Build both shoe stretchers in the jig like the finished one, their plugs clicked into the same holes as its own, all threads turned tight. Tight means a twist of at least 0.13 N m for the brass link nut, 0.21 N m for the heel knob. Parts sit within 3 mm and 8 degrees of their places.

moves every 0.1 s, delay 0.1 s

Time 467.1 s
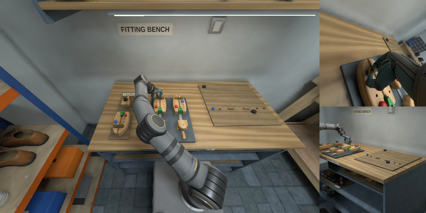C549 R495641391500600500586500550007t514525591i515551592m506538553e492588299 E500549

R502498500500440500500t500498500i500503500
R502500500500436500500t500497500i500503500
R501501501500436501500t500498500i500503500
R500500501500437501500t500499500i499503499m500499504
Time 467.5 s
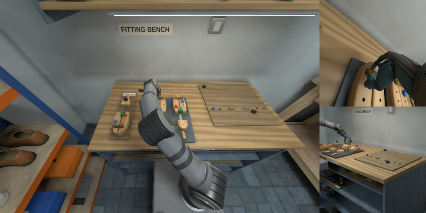C549 R495641391500600499531501595011t514522591i515554592m506538553e497572292 E500549

R500498502501439501500t500501500m500500505
R500496502501440500500m500500505
R500496502501439501500m500500505
R500496502500438502500m500500504e548518532
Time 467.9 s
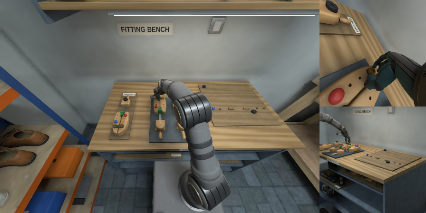C549 R494641391502600499456502590012t514522591i514557592m506537558e521561298 E500549

R501498502500447503500m499500503
R501501502500462502500
R501502501500479502500m500500501
hold
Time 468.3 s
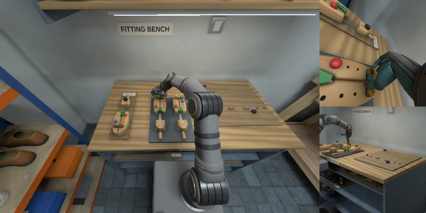C549 R494641391501600501412500548012t514522591i514557592m505537562e535567308 E500549

Rt501500500
R501500500
hold
Rt500501500i500499500
Rt500505500i500495500
hold
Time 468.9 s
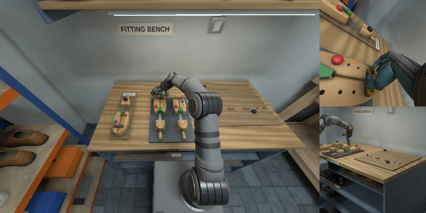C549 R494641391500600500411499545011t514523591i514556592m505537562e536569310 E500549

R501500500500501500500t500499500i501495500
R500500500500502500500i501495500
R500500500500503499500t500499499i500499499
R501499500500505500500t500503498i500498498m500500499
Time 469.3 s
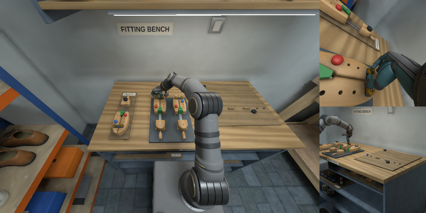C549 R494641391500600500411500546009t514523591i515551592m505537562e536569310 E500549

R501499500500518500500t501507498i501496498m500500497
R501499500500535500500t501507498i501495498
R501500499500549499500t501507498i501494498m500500497
R501500499500555500500m500500497
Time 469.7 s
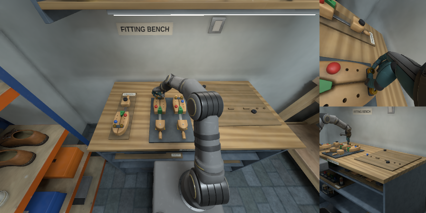C549 R494641391500600500428500569006t514525590i515550591m506537559e533566306 E500549

R501500499500557500500
R501501499500557500500m500500497
R501500499500557500500
R501499500501557499500
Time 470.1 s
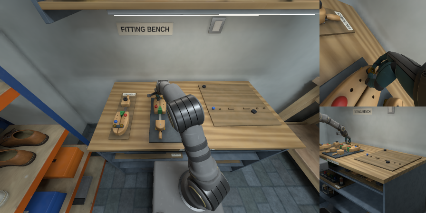C549 R495642391499600498490501599006t514526590i515551591m506537556e516562297 E500549

R500498500501557499500m500500498
R500497500501557498500
R500498500501558499500
R500499500501557499500
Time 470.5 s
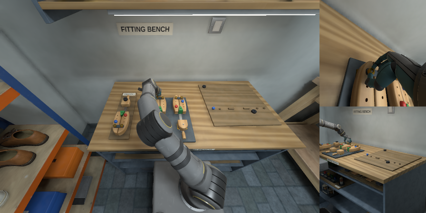C549 R495641391499600499558501582006t514525590i515550592m506537554e495574292 E500549

R500499500501543499500
R500500499500523499500
hold
hold
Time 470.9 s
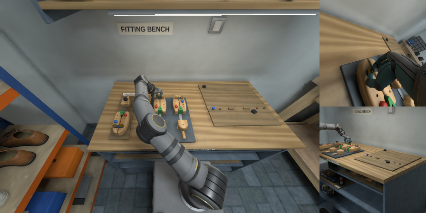C549 R495641391500600501588500547006t514525590i515551592m506537554e492587299 E500549

hold
R500498500500499500500t501504499i501496498
R500497501500494500500t500501500i500499500
R501497502500475500500t500499500i500501500e496482482
R501497502500454500500t500498500i500501500
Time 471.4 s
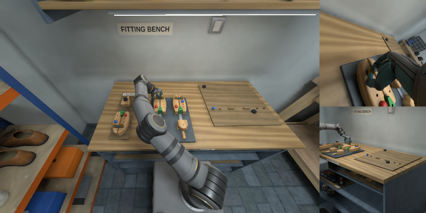C549 R495641391500600500588500548006t514525591i515551592m506537554e492587299 E500549

R502497501500440500500t500498499i500502499
R502499500500436500500t500497500i500503500
R501501500500437500500t499497500
R500501500500438500500i499503500m500500502
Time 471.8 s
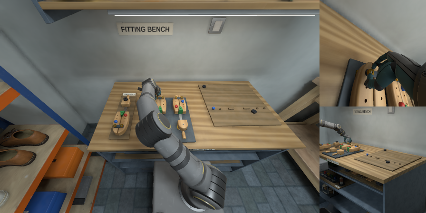C549 R495640391500600499540501592010t514523590i515553592m506537554e497572292 E500549

R500499501500439501500t500501500m500500505
R500496502501440501500t501501500m500500505
R500495503501439501500m500500505
R499495502501437502500m500500504
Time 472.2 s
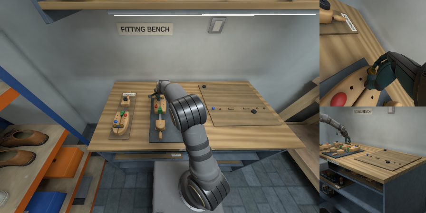C549 R494641391501600499465502594012t514522590i514556592m506537558e521561298 E500549

R501498502500447502500
R502500502500462503500m500500502e518521523
R501502501499479502500
hold
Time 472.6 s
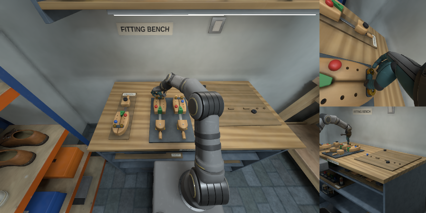C549 R494641391501600501414500552012t514522590i514556592m506537562e535567308 E500549

hold
hold
R501500499t500504500i500496500
R501500499500501500500t501505500i501495500
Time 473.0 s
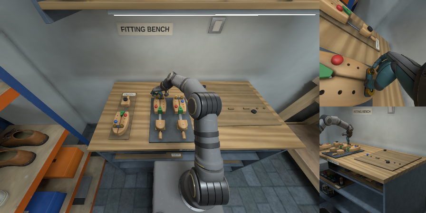C549 R494641391500600500411500545012t514522590i514556592m506537562e535569310 E500549

Rt500504500i500495500
R501499500500502500500t500498500i501495500
R500499500500503500500t500498500i500499500
R501500500500508500500t500501498i500498498
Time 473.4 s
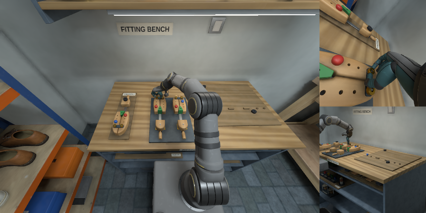C549 R494641391500600500411500546008t514524591i515551592m506537562e535569310 E500549

R501500500500523500500t501505498i501495497m500500497
R502500500500540500500t500506498i501494497
R502499499500552499500
R502500499500556499500t501506498i501494497m500500497
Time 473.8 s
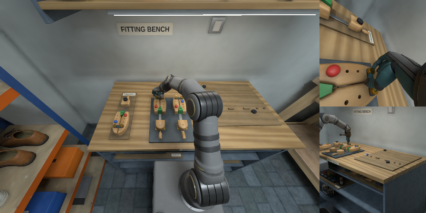C549 R494641391500600500431500573006t514525590i515551591m506537560e532565306 E500549

R501501499500557500500
R501500499500557500500m500500497
R501499499501557500500m500500497
R500498500501557499500
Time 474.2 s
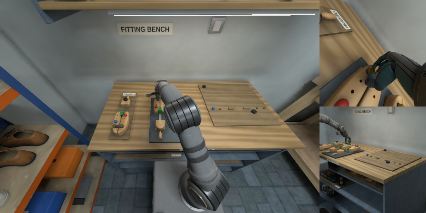C549 R495642391499600498496502600006t515525590i515551591m506537556e514562296 E500549

R500498500501557499500
R499498500501557499500m500501498
R499498500501557499500
R499499500500554499500
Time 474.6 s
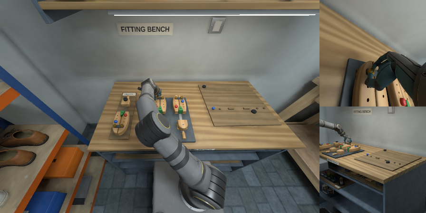C549 R495641391499600500562501578006t514525590i515551591m506537554e494575292 E500549

R500500500500537499500
R500500500500518499500
hold
R500500500
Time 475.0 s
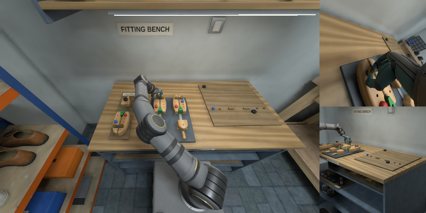C549 R495641391500600501589500546007t514525590i515551591m506538553e492588300 E500549

R500500500499500500500
hold
hold
R500499500499498500500t501504498i501495498
R500498500500494500500t500501499i500498499
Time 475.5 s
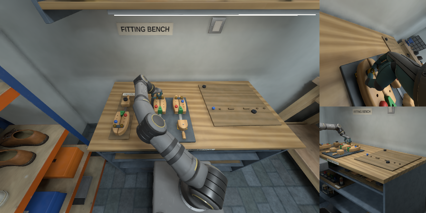C549 R495641391500600500589500546007t514525590i515551591m506538553e492588300 E500549

R500497500500479500500t500499500i500501500e495484483
R501497501500462500500t500498500i500501500
R502497501499450500500t500497500i500502500
R502498500500446500500t500497500i500503500
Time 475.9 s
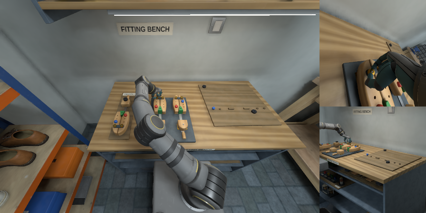C549 R495640391500600500576500565008t514524590i515552592m506538553e491583295 E500549

R501500500500446500500i500504500m500500501
R500501500500446501500t501500500m500499504
R500500501500446501500m500498506
R501498502500446501500m500499506
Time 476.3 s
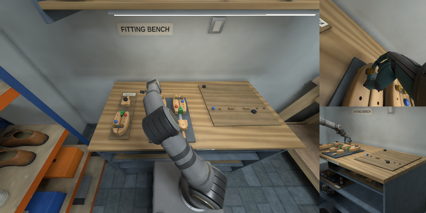C549 R495641391500600499518501598012t514522590i515556592m506537554e503567292 E500549

R501497502501446500500i499500500m500500505
R500496502501446500500
R500496502501446501500e545511527
R500497502500448502500
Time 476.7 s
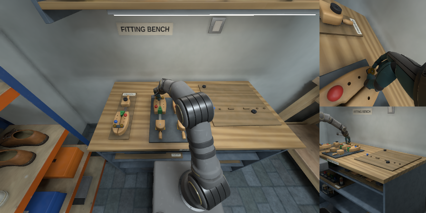C549 R494641391502600500452501588011t515522590i514556592m506536561e525561300 E500549

R501501501499458502500
R501503501499470502500m500500501
R501503500499484501500
hold
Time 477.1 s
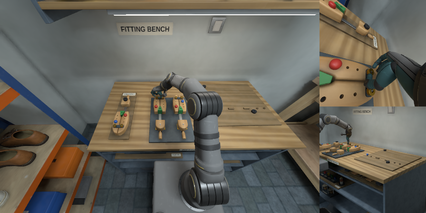C549 R494641391501600500413500550011t515522590i514556592m506537562e534568309 E500549

hold
hold
Rt500503500i500497500
R501500500500501500500t500505500i501495500
Ri501495500
